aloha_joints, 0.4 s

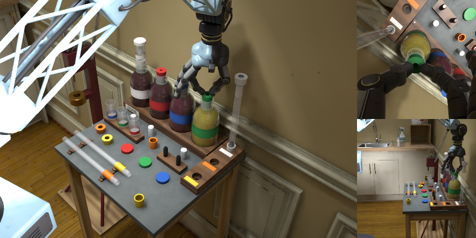R joints 30 49 29 84 -27 54 -108, 812 -155 245, 1 0 -100, -42 91 0, 10, tips 0 -17 175, 30 96 176, 0 16 177, -30 98 175. Torso joints 556. Camera -108 -548 935, 68 37 -63, 49 -87 1
[0.531, 0.847, 0.515, 1.473, -0.467, 0.938, -1.892, 0.07, 0.000, -0.017, 0.175, 0.030, 0.096, 0.176, 0.000, 0.016, 0.177, -0.030, 0.098, 0.175, 0.556]

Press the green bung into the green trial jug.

[0.523, 0.873, 0.504, 1.469, -0.476, 0.921, -1.886, 0.00, 0.000, -0.004, 0.170, 0.030, 0.097, 0.175, 0.000, -0.005, 0.168, -0.030, 0.098, 0.175, 0.555]
